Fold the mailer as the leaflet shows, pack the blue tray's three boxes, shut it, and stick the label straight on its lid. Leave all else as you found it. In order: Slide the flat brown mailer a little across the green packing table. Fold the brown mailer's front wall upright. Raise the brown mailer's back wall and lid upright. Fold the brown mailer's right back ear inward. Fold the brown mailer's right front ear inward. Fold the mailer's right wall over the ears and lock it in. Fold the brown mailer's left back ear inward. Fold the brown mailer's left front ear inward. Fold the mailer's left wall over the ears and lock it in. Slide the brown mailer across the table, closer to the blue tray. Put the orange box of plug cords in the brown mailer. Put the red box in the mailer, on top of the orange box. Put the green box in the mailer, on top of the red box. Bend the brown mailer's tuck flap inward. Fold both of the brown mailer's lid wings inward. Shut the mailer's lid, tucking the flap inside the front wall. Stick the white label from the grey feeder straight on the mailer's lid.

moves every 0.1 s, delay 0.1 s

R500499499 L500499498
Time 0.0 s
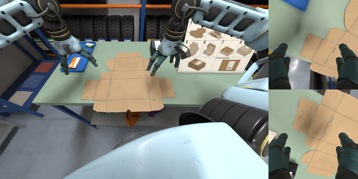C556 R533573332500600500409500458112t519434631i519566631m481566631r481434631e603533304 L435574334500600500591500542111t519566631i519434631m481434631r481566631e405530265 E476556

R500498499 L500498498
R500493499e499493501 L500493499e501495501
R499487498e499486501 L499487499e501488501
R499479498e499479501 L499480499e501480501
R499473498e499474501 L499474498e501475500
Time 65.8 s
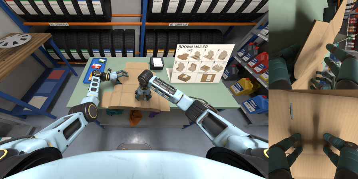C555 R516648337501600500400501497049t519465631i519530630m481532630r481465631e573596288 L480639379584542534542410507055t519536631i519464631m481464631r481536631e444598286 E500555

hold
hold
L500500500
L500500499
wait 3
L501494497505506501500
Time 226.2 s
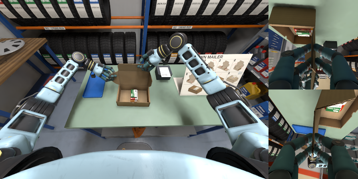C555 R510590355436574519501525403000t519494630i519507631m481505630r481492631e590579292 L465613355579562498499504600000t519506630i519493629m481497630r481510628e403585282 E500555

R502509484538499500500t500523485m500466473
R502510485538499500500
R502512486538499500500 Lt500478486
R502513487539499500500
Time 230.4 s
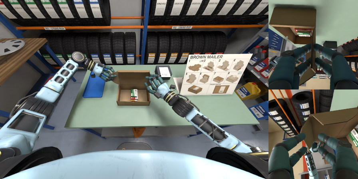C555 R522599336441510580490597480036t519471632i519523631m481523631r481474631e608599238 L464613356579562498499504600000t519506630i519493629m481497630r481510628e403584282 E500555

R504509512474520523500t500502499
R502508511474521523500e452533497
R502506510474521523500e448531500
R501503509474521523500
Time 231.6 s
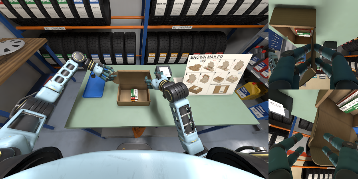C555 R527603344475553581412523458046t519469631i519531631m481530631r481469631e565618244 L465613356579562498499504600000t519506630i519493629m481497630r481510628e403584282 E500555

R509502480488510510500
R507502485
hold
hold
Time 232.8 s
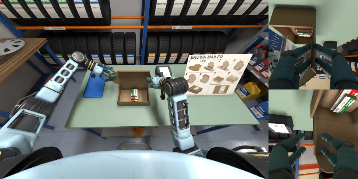C555 R528607344479566572403498474034t519475631i519525631m481525631r481474631e557618247 L465613356579562498499504600000t519506630i519493629m481497630r481510628e403584282 E500555

R495512516t500504500i500494500m500494500r500505500
Rt500504500i500494500m500494500r500505500
Rt500504500i500494500m500494500r500505500
R501500499500500500500t500504500i500494500m500494500r500505500 Lt500478487m500532475r500473482
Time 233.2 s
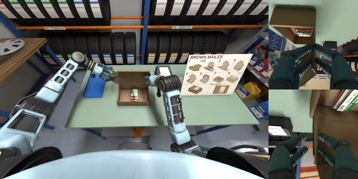C555 R526612350481568571403498476022t519480631i519518631m481518631r481480631e555617250 L465613356579561498499504600000t519506630i519493629m481497630r481510628e403584282 E500555

Rt500504500i500494500m500494500r500505500
Rt500504500i500494500m500494500r500505500
Rt500504500i500494500m500494500r500505500
Rt500504500i500494500m500494500r500505500
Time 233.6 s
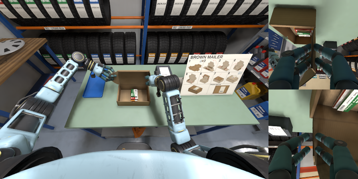C555 R526612350481568571403498476010t519485631i519511631m481511631r481485631e555617250 L465613356579561498499504600000t519506630i519493629m481497630r481510628e403584282 E500555

Rt500504500i500494499m500499499r500505500
Rt500504500m500500499r500505500
R500499499500501500500t500499500i500498500r500505500 L501499498499496501500
R500499499500502500500i500499500r500505500 L501499498498489501500
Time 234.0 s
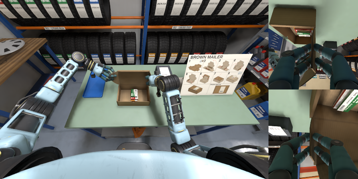C555 R526612350481568571403498476001t519489631i519506631m481509631r481491631e555617250 L465613356579561498499504600000t519506630i519493629m481497630r481510628e403584282 E500555

R499499499501504500500t500510496i500485492m500484493r500514493 L502499497498480502500
R499500498501505499500t500520490i500472482m500471483r500527482e491500498 L502499495497472502500
R498500497501506499500t500526485i500464471m500464473r500536471 L503498493497467502500
R498499497501507499500 L504498491498465502500
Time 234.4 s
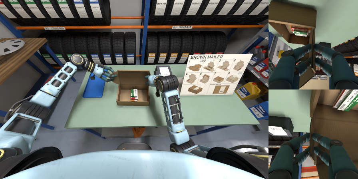C555 R526612350483568572402498479000t519490630i519504631m481507630r481493631e554617250 L465613356577563508485506599000t519506630i519494629m481497630r481509628e398585277 E500555

R498499498501508499500 L505498490499464502500
R498500499501509500500 L507498489499464502500
R498500498501510500500r500534473 L508498488500464502500
R498500498501510500500 L510498488500464502500
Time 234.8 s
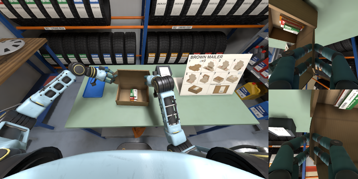C555 R525612350491568573401499488000t519491630i519503630m481506630r481494631e551617250 L466612354564566539444506582000t519507630i519494629m481496630r481509627e391584268 E500555

R498500498502511499500 L511498489501464502500
R498500498502510499500e495499500 L511498490501463502500
R498500498502510499500e499499503 L512498492501462502500
R498500499501509500500 L513498494501462502500
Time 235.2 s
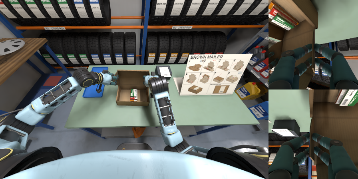C555 R524612350500567574400500500000t519491630i519503630m481506630r481494631e548617249 L469612351542567561416503554000t519507630i519494629m481496630r481509627e391587265 E500555

R498500499501508500500e502499505 L513498495502462502500
R499500499501507500500 L513498496502462502500
R499500499501506500500 L512498496502465501500
R499500498501505500500 L511498497501469501500
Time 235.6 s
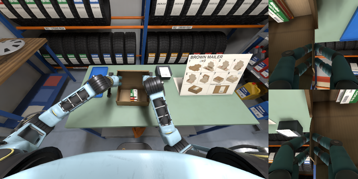C555 R523612350507566575400501509000t519491630i519503630m481506630r481494631e548616250 L472612350512567573401500516000t519507630i519494629m481496630r481509627e404597270 E500555

R500502495505504500500 L508500494505477500500
R501505489513502500500 L505503488513486500500
R501510482522501500500 L502508481522493500500
R502515476530501500500 L500513475530497499500
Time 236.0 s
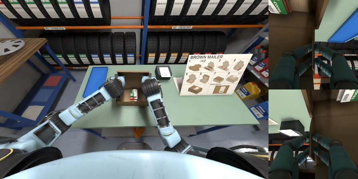C555 R523612348511562578401500514000t519491630i519503630m481506630r481494631e548617248 L474613348490562578401500488000t519507630i519494629m481496630r481509627e415602273 E500555

R502520473535501500500 L500518473535499499500
R502524473537500500500i500466473m500465473 L500522473537500499500
R500526476535499500500 L501524476535501500500t499478487m501535474r501476484
R499525480531498500500 L501522480531501500500
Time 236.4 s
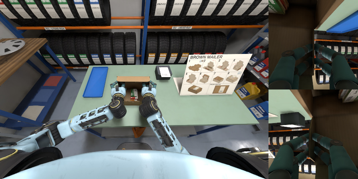C555 R524617342513530594401496515000t518491630i519503630m481507630r481495630e561618231 L474617342487531594401504485000t519507630i519494629m481495631r481507627e410606263 E500555

R498520485523497500500 L501517485523501499500
R498513491514498500500 L501511491514501499500
L500505495i501531477m501535473r501475483
hold
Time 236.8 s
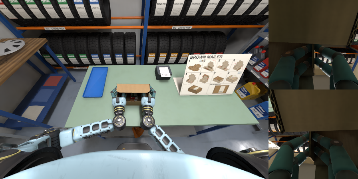C555 R523622337511502599401492511000t519491630i519503630m481506630r481494630e567617225 L475622336488502599401508488000t518507630i519494629m481496630r481508628e410608257 E500555

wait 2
Rt500518491i500473482m500472482r500527482
Rt500506497i500490495m500490495r500510495
Rt500499500i500501500m500501500r500499500
Rt500497500i500503500m500503500r500497500
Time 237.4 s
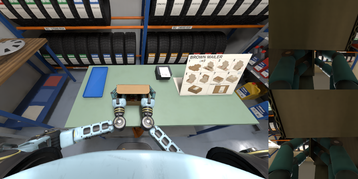C555 R523622337511500599401492511000t518490630i519504630m481507630r481493631e568617225 L474623336488500599401508488000t518507630i519494629m481496630r481508628e410608257 E500555

Rt500496500i500505500m500505500r500496500
Rt500488500i500517500m500513500r500486500
Ri500515501r500488500
Rt500493501m500509501
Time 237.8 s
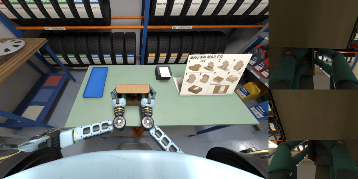C555 R523623337511500599401492511016t518481630i519514631m481515630r481485631e568617225 L474623336488501599401508488000t518507630i519494629m481496630r481508628e410608257 E500555

Rt500500501i500504500r500497500
hold
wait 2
R501499498
R501499490500499499500
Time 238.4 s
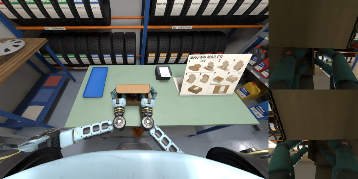C555 R523623337511500599401492511025t518479631i519521631m481521631r481479631e568617225 L474623336488501599401508488000t518507630i519494629m481496630r481508628e410608257 E500555

R501500480500497498500
R502499463498497499500
R508499453495495499500
R520497465489489498500
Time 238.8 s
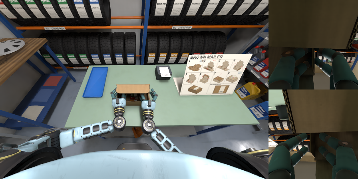C555 R523623331509501600401493509025t518479631i519521631m481521631r481479631e571616221 L474623336489501599401508488000t518507630i519494629m481496630r481508628e410608257 E500555

R533496486484481495500e560474484
R539496507481475493500e579469511
R539495518479472492500e594458540
R533492525479470490500e597442565
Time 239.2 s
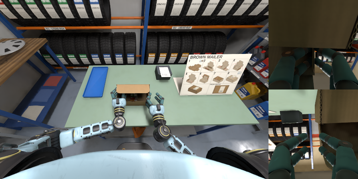C555 R532623325492517598400498492025t518479631i519521631m481521631r481479631e588608215 L474623336489501599401508489000t518507630i519494629m481496630r481508628e410608257 E500555

R527489528479470488500e588424578
R522479527479471486500e571411578
R518469522480472484500
R512459513481473482500
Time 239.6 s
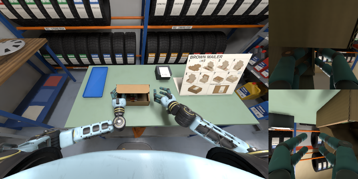C555 R540621333464541584409504459025t518479631i519521631m481521631r481479631e617588237 L474623336489501599401508488000t518507630i519494629m481496630r481509628e409608257 E500555

R504453505483473481500
R496452503484472481500
R487455504485469481500
R474460505486467482500
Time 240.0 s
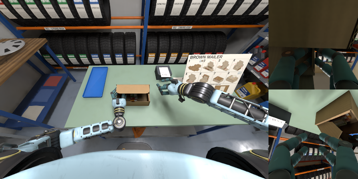C555 R542608336454564562426512433025t518479631i519521631m481521631r481479631e624567252 L474623336488501599401508488000t518507630i519494629m481496630r481509628e410608257 E500555

R461464504489465484500
R444473499494466488500
R429482494499468492500
R420489491503471495500
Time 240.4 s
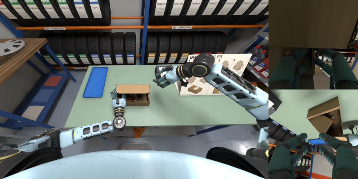C555 R532597337450579535458513410025t518479631i519521631m481521631r481479631e615573270 L474623336488501599401508488000t518507630i519494629m481496630r481509628e410608256 E500555

R417493489505474497500
R423495489506477498500
R432496490506480499500
R454497493504486500500
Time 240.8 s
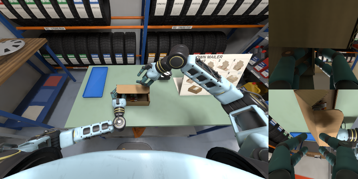C555 R506594334445581521488518402025t518479631i519521631m481521631r481479631e598577287 L474623336488501599401508488000t518507630i519494629m481496630r481508628e410608256 E500555

R475498495
hold
hold
hold
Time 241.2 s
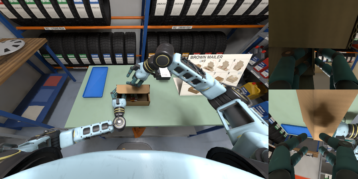C555 R495593332443580517500521402025t518479631i519521631m481521631r481479631e590578292 L475623336489501599401508489000t518507630i519494629m481496630r481508628e410608256 E500555

hold
hold
R500504499t500494500i500506500m500505500r500495500
R500507498t500488500i500512500m500512500r500488500
R500510497
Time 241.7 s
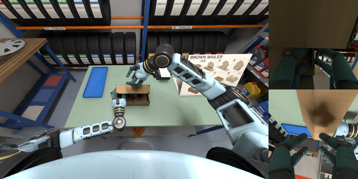C555 R495594332443580517500521402027t518478631i519522631m481522631r481478631e590578292 L474623336489501599401508489000t518507630i519494629m481496630r481508628e410608256 E500555

R499510497
R499511497 Lt501478487i500530478r500474482
R499512498
R500513498
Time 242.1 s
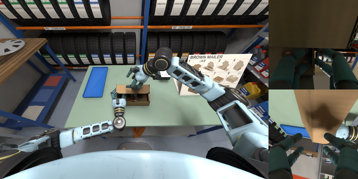C555 R495597332443580517500521402048t518468631i519532631m481532631r481468631e591579291 L474623336489501599401508489000t518507630i519494629m481496630r481508628e410608256 E500555

R500514499
R500514499
R500513499i500501500
R500509499
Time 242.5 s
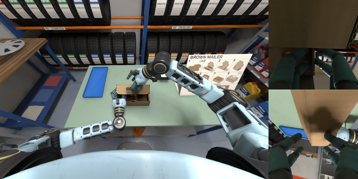C555 R495602332442580517500521402048t518467631i519532631m481533631r481467631e591581290 L474623336489501599401508489000t519507630i519494629m481496630r481508628e410608256 E500555

R500505499
hold
Ri500502501
hold
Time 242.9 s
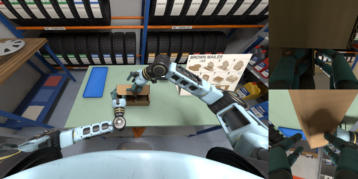C555 R495604332443580517500521402048t518467631i519532631m481533631r481467631e591582289 L474623336489501599401508489000t519507630i519494629m481496630r481508628e410608256 E500555

Ri500503501
Lt500488494i500517491m500519489r500486492
Ri500502500 Lt499500500i500501500m500499500r500499500
Lt500502500i500498500m500498500r500502500
Lt500504500i500496500m500496500r500504500
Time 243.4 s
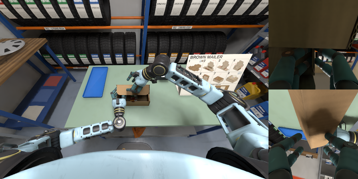C555 R495604332443580517500521402050t518467631i519534631m481533631r481467631e591582289 L474623336489501599401508489000t519508630i519494630m481495630r481509628e410608256 E500555

Lt500511500i500489500m500486500r500512501
Lt500513500i500488501m500484500r500514502
Ri500499500 Lt500512500i500490501m500488500r500510502
Lt500507500m500495500r500503502
